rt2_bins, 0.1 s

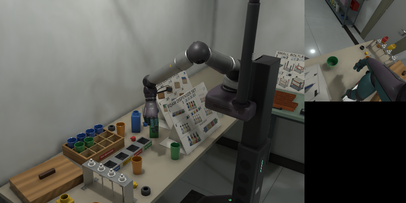R 307 367 173, 0 -20 -98, -57 80 -17, 64, tips 15 8 124, 23 86 125, 7 86 125, -10 41 65, -22 39 60. Base. Camera -648 1510 1026, 59 -68 -43, -76 -65 0

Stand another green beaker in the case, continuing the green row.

0 123 128 127 129 133 143 85 128 128 128 128 128 128 128 128 128 128 128 128 128 128 128 128 128 128
